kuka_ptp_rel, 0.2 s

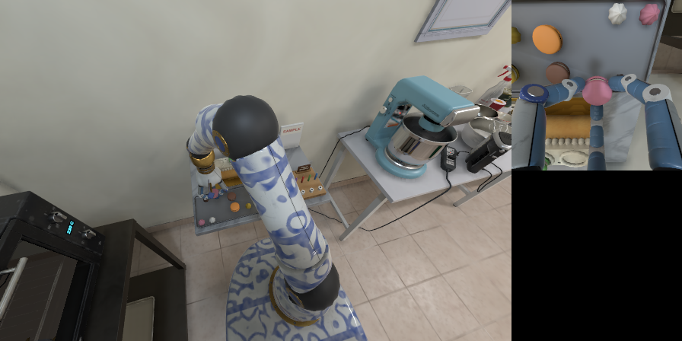R joints -28 29 -3 109 2 42 -36, 456 191 73, 0 0 -100, 50 87 0, 34, tips 0 -25 146, 22 12 146, -21 12 146. Torso joints 525. Base. Head -14 51. Camera 14 132 723, 61 -16 -78, -25 -97 0

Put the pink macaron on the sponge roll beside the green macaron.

PTP_REL {A1 1.46, A2 1.02, A3 -2.15, A4 -7.07, A5 1.29, A6 6.15, A7 -3.99}
GRIP(18.5)
SET_index({index_x 0.2, index_y 0.9, index_z 0.6})
